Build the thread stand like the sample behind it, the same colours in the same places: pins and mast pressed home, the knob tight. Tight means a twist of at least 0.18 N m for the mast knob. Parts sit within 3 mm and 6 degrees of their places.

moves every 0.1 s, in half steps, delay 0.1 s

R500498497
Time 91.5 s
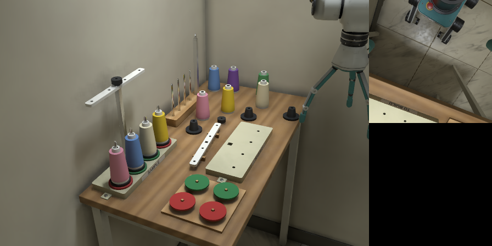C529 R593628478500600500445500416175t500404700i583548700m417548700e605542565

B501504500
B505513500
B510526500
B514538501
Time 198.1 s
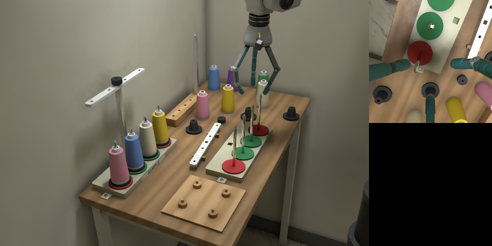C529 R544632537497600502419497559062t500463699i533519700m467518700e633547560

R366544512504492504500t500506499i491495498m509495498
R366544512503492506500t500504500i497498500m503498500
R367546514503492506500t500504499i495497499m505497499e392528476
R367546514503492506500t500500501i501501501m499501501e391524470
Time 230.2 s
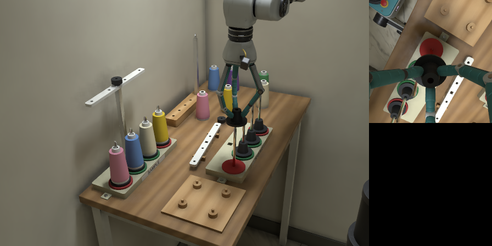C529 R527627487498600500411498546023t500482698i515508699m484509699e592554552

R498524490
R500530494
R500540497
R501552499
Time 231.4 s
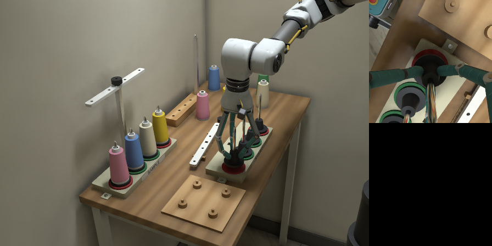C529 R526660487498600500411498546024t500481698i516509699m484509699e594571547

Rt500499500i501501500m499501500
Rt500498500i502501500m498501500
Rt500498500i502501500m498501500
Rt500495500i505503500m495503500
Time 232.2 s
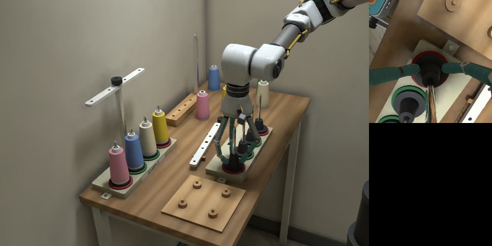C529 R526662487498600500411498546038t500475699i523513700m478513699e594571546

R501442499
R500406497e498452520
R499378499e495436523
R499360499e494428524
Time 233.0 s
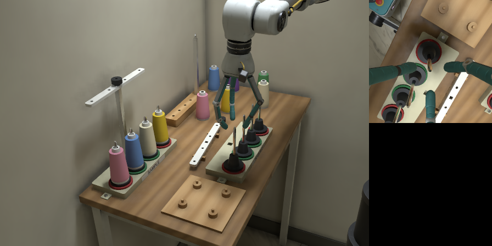C529 R526631492497600501411497546054t500466700i529516700m471516700e596555553

R508488636
R508502641500500497500
R508506647
R508508647
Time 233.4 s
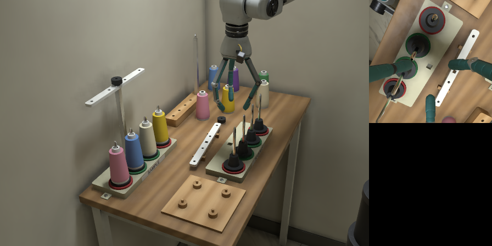C529 R527630511498600500411498546060t500463700i532518700m468518700e606552557

R508508647e564480513
R508510647e556480511
R508510647
R507510646
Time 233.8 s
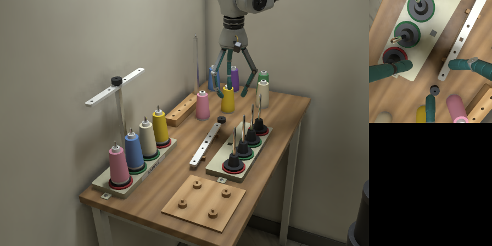C529 R528632538499600500411499546060t500463700i532518700m468518700e618548559

R510508645501500499500
R510508645
R510510645
R508514644
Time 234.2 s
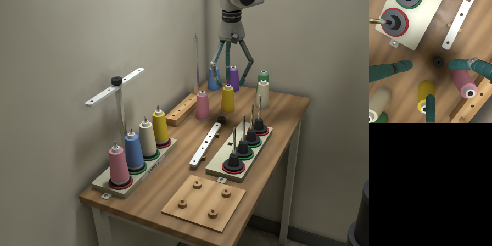C529 R530634558499600500411500546060t500463700i532518700m468518700e621548560

R507518637e487500499
R505532606
R504542569
R503538532
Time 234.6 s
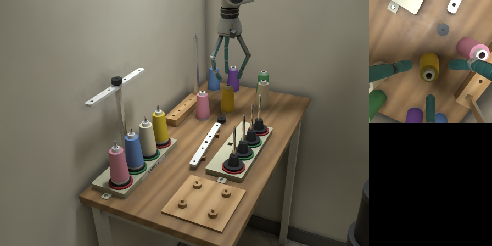C529 R531639580500600499411500546060t500463700i532518700m468518700e619548559

hold
R501506501501500499500
hold
hold
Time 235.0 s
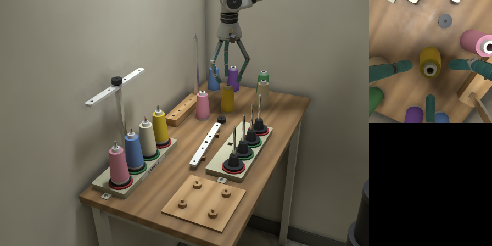C529 R531642582500600500411500546060t500463700i532518700m468518700e618549559

hold
R501514496
R501534496
R501562496
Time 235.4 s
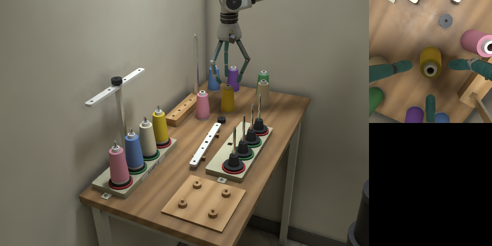C529 R531644582500600500411500546060t500463700i532518700m468518700e618550559

R500580497
R500578497
R501566496t500503500i497499500m502499500
R501540496t500509500i492496500m507496500
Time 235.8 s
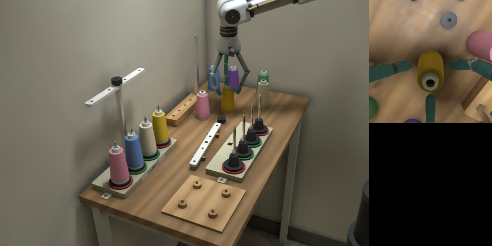C529 R531655582501600500411501546060t500463700i532518700m468518700e616554558

R503522497t500512500i489494500m510494500
R501506499501500501500t500512500i489494500m511494500
Rt500503499i496497499m504498499
Rt500506498i492495497m508495497
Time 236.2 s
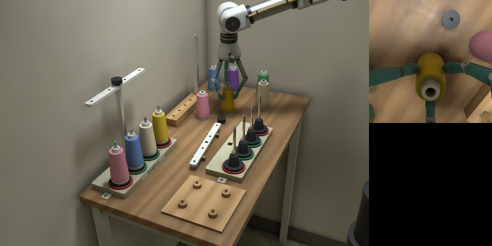C529 R531659582500600500411500546040t500474700i523513700m476514700e615557557

Rt500509497i488493496m512493496
R500498497
Ri489494497
R501494496
R501472493e504484504
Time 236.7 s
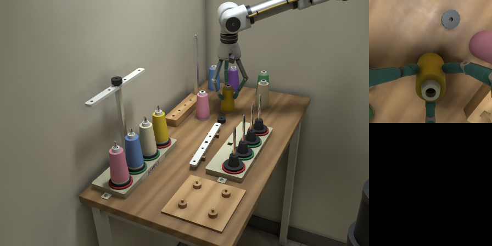C529 R531659582500600500411500546039t500475699i522512699m477513699e615557557

R505444486i488495497
R516414463
R530398435
R542396411
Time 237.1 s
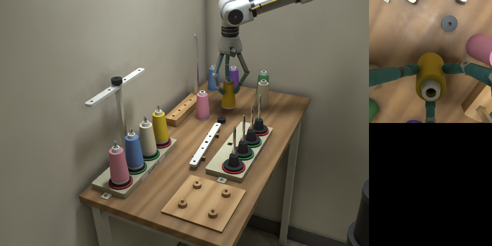C529 R532651579500600500411500546039t500475699i522513699m477513699e618554558

R547396396
R550400391
R550402388
R551402386e555462502
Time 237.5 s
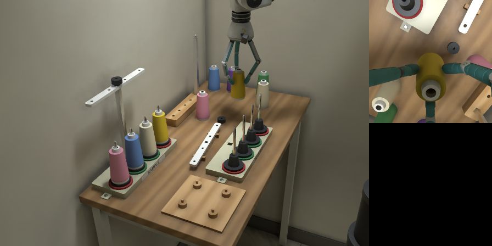C529 R540633562499600501411499546039t500475699i522513699m477513699e631546560

R551402386
R551404386
R550412391
R540448409
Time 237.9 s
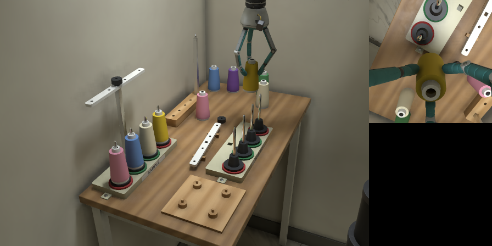C529 R547620546499600501411499546039t500475699i522513699m477513699e637542560

R529486434
R517508461
R509510481
hold
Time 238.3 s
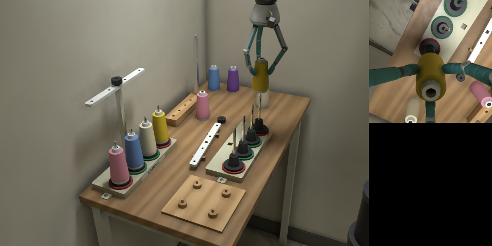C529 R551617536500600501411500546039t500475699i522513699m477513699e640541560

hold
R501498496
hold
R500500497
R501510496
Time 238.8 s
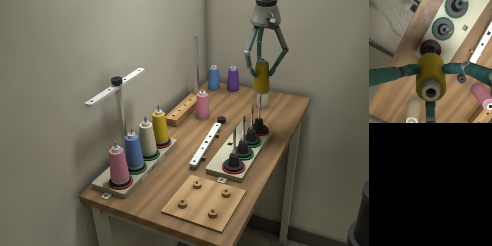C529 R552618536500600500411500546039t500475699i522513699m477513699e640541560

R501528496
R501552496
R500574497
R501596496e500528497
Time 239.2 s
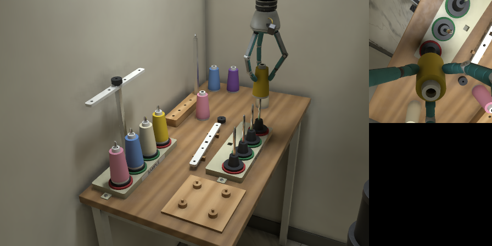C529 R552623536500600500411500546039t500475699i522513699m477513699e640542560

R500610497
R500612497
R501604496
R501584496
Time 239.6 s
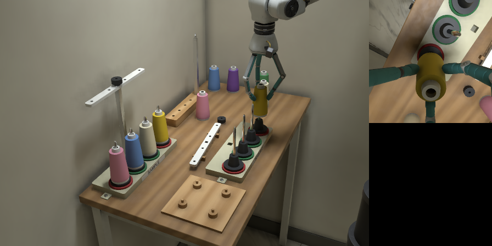C529 R552640536500600500411500546039t500475699i522513699m477513699e638548559

R501564496t500506499i491496498m509495498
R500538497t500502499i497498499m503498499
Rt500499500i501500500m499500500
R503506497t500499500i501501500m499501500
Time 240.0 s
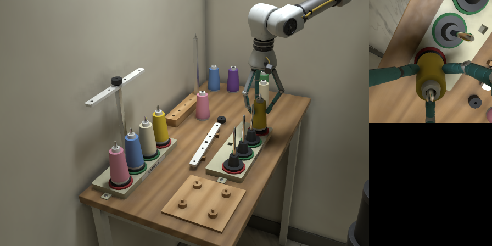C529 R552651536500600500411500546041t500474699i523513699m475514699e637553558

Rt500498500i502501500m499501500
Rt500497500i502501500m498501500
R500498497t500494500i505503500m495503500
Rt500494500i506503500
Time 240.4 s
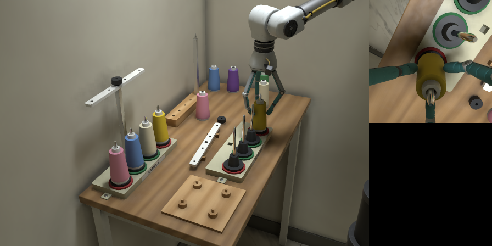C529 R552651536500600500411500546046t500471699i525514700m474515699e637553558

Rt500495500
R500494497
R500474497
R500448497
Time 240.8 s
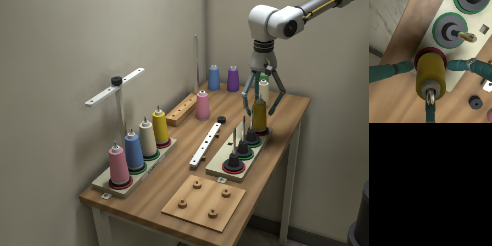C529 R552651536500600500411500546056t500465699i530517700m470517699e637553558

R500414497
R503392503t500498501i502501500m498501500e520456505
R508396527500494500500e530454503
R515420557500490500500t500498500e538458500
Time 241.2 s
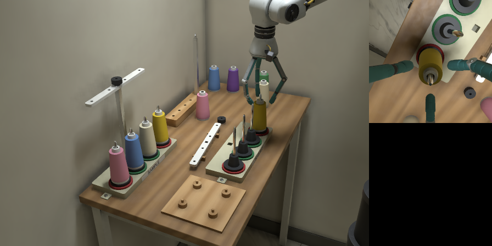C529 R552638536500600500411500546059t500464700i531518700m469518699e638549559

R522460588500488500500e547470497
R527494609500488500500
R529518622500490500500
R530526629500490500500
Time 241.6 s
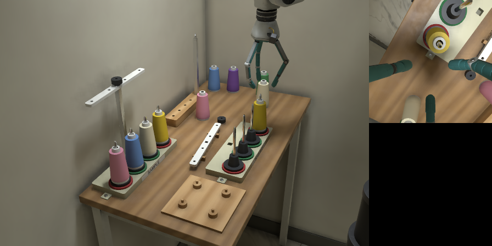C529 R555633553500600500408500540061t500463699i532518700m468518699e646543559

R530530629500490500500
R532530630500488500500
R532530628503488500500
R530528623503490500500
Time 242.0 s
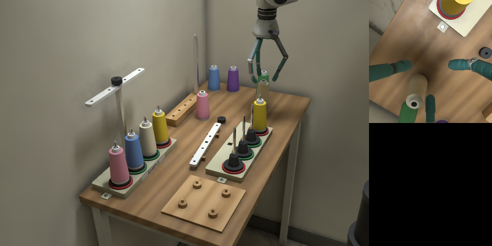C529 R560638573500600499406500534061t500463699i532518700m468518699e649544558

R525524605503492500500
R522518583503494500500
R513512550
hold
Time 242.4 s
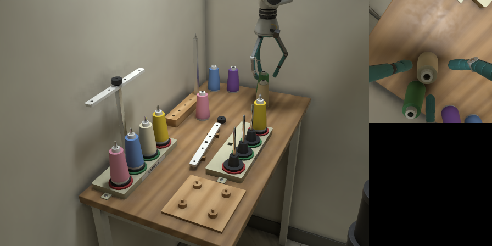C529 R564642589500600500405500531061t500463699i532518700m468518699e648545558

R503500506500498500500
Re496494502
R500496497
hold
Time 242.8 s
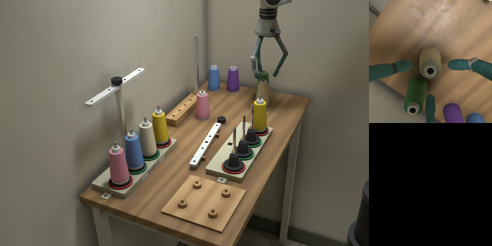C529 R564642590500600500405500530061t500463699i532518700m468518699e647544558

hold
hold
R500514497
R501534496
R503562497
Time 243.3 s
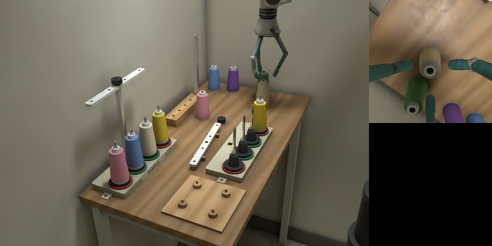C529 R564643590500600500405500530061t500463699i532518700m468518699e647544558

R503580497
R503580497
R500566497t500502500i497499500m502499500
R500540497t500508500i493496500m507496500
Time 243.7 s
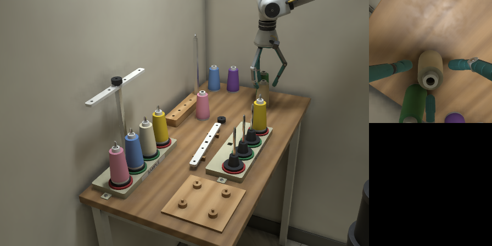C529 R564654590500600499405500530061t500463699i532518700m468518699e645548558

R501520496t500512500i490494500m510494500
R500506497t500512500i490494500m510494500
Rt500502499i496498499m503498499
Rt500504499i493496498m508496498
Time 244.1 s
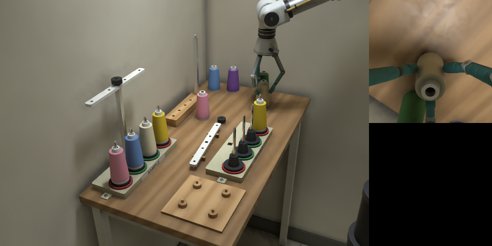C529 R564659590500600500405500530039t500474700i522513700m477513700e643550558

Rt500508497i489494496m512493496
Rt500509498
hold
R501494496
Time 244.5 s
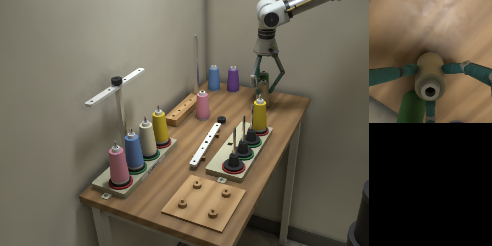C529 R564659590500600500405500530038t500475699i522512699m478513699e643550558

R501474496
R500448494
R494414489
R486388476
R473380456
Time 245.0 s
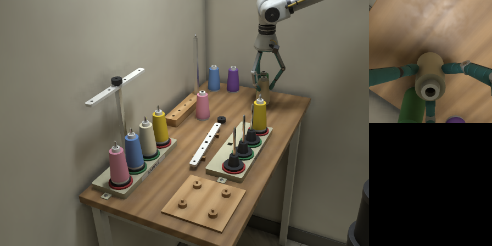C529 R564651589500600500405500530038t500475699i522512699m478513699e646547558

R459386435e499468504
R447404416
R438422402
R435436391
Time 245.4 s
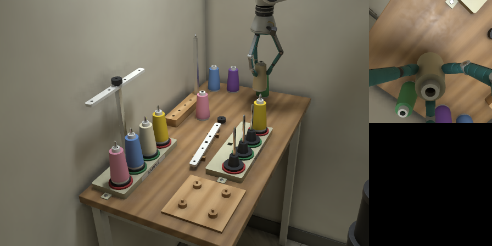C529 R557634580500600500405500530038t500475699i522512699m478513699e645542559

R436446384
R443448379
R453452374
R465450370
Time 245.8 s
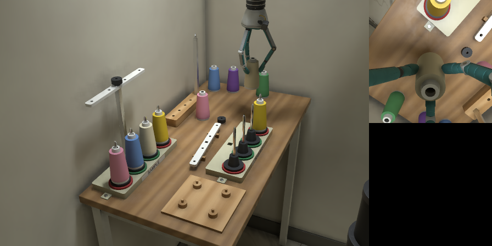C529 R548627564500600500405500530038t500475699i522512699m478513699e639542560

R477450366e465490503
R486450365e468488503
R495452364e470488503
R500458364e466494501
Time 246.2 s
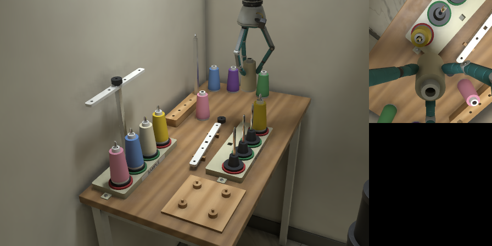C529 R543618541500600500405500530038t500475699i522512699m478513699e632541560

R502466371e462498500
R502492398e467502500
R502516431i490494497m510493497e477512498
R501522463
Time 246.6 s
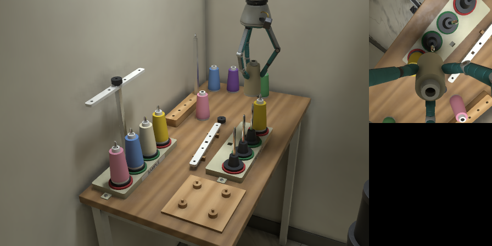C529 R543614524500600500405500530038t500475699i522512699m478513699e627541561

R501516482
hold
R501500496
hold
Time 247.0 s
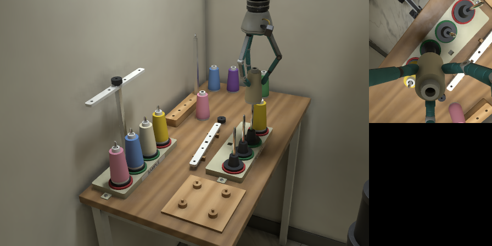C529 R543617519500600500405500530038t500475699i522512699m478513699e625542560

hold
R501510499
R501524499
R501550499
R500572497
